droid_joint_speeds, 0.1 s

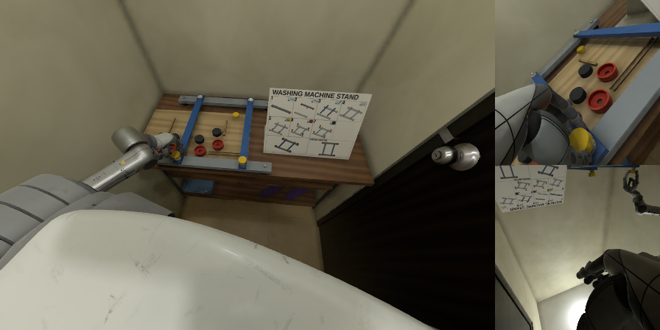R joints -58 13 -19 94 -10 101 -120, 79 -289 192, 44 -35 82, 51 85 9, 104, tips 9 -10 133, 25 112 135, 7 113 135, -11 113 131. L joints -24 53 -2 124 32 -54 26, 408 493 82, 0 1 -100, -100 0 0, 28, tips 15 -29 134, 26 -73 135, 7 -74 135, -11 -44 64. Torso joints 854. Base. Camera 113 29 718, 49 20 -85, 38 -93 0

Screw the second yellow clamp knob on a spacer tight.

[0.00, 0.00, 0.00, 0.00, 0.00, -0.01, 0.00, 0.00, 0.000, 0.000, 0.000, 0.000, 0.000, 0.000, 0.000, 0.000, 0.000, 0.000, 0.000, 0.000, 0.01, 0.01, 0.00, -0.02, 0.04, 0.03, -0.03, 0.87, -0.005, 0.035, 0.020, 0.005, -0.016, 0.010, 0.000, -0.015, 0.010, 0.000, 0.000, 0.000, 0.001, 0.000, 0.000, 0.00]
